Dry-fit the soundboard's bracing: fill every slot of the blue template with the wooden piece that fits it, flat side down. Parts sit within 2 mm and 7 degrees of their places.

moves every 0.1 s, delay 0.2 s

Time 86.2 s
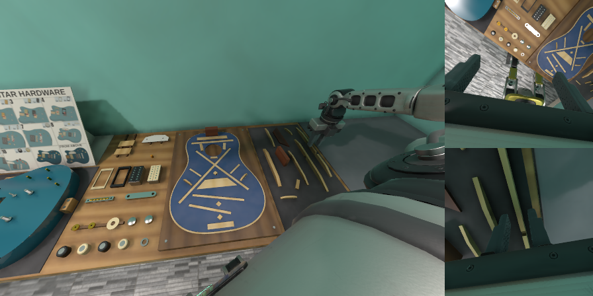C547 R601618365500600500600500510019e609532301 L413502300500600500586500551110e417470232 E469546

R500508500
R500503500
hold
hold
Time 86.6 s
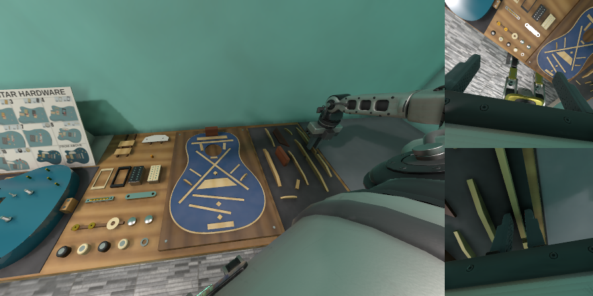C547 R601622365500600500600500510019e608533302 L413502300500600500586500551110e417470231 E469546

R500500500500500500481
hold
hold
hold
R496493499500498500500
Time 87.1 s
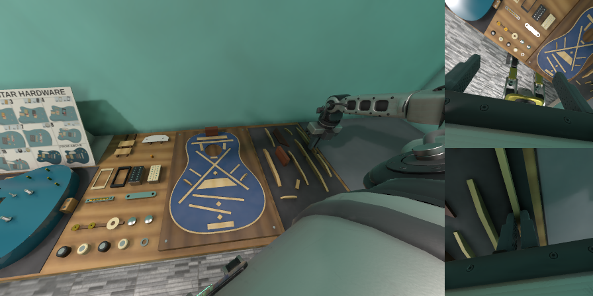C547 R602622365500600500600500510007e609533302 L413502300500600500586500551110e417470231 E469546

R490481497500494500500
R482473495500489500500
R475475492500484500500
R470482491499481500500
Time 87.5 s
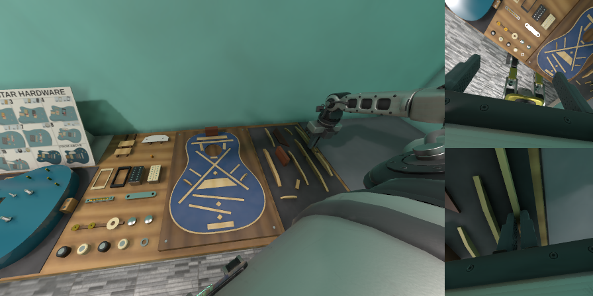C547 R597615364500600500598500518007e610530300 L413502300500600500586500551110e417470232 E469546

R468487491499481500500
R468490490500481500500
R468491490500481500500
R468493490499480500500
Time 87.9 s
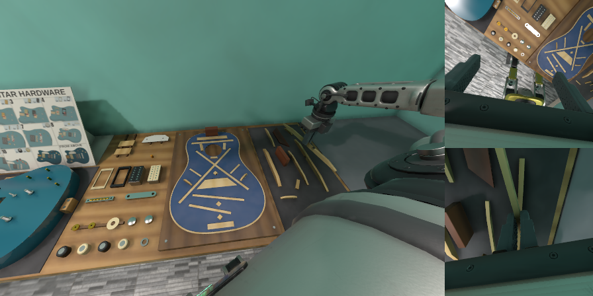C547 R584609360501600500589499545007e611527299 L413502300500600500586500551110e417470231 E469546

R467495491499480500500
R468496491499481499500
R468496490499481500500
R468497490499481500500
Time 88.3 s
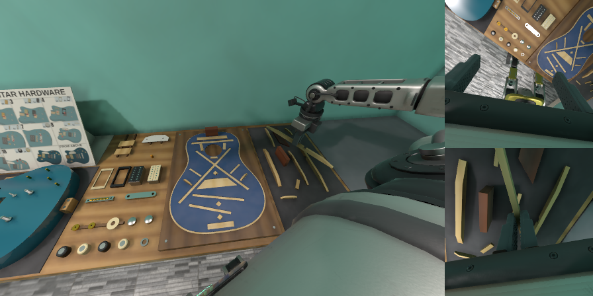C547 R570606356502600499573499569007e609530301 L413502300500600500586500551110e417470231 E469546

R468497491500481500500
R468498491500480500500
R468498490499480500500
R468499490499481500500
